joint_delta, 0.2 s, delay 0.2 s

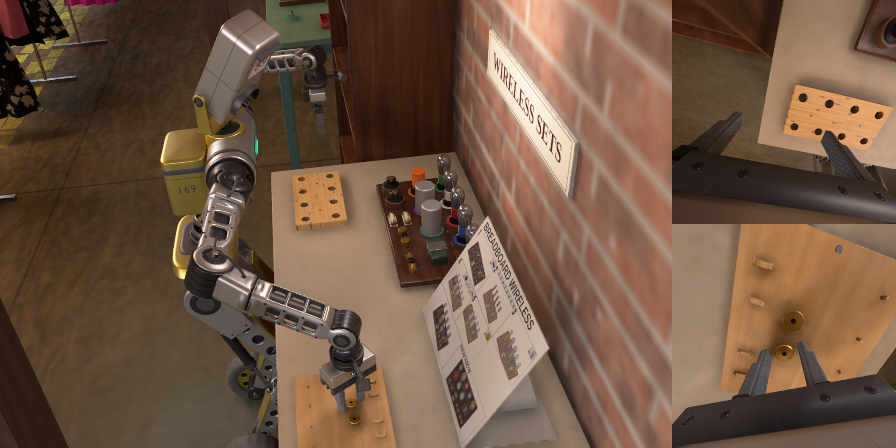R joints 64 100 -88 86 -83 68 -135, 275 -608 26, 0 0 -100, -87 -50 0, 38. L joints 107 93 -90 128 -80 103 -143, 290 370 192, 0 0 -100, 0 -100 0, 110. Torso joints 375. Base. Camera 241 -1636 1216, 3 82 -58, 99 -9 -7

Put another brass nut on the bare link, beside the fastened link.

R500499500500500499501477 B500500500
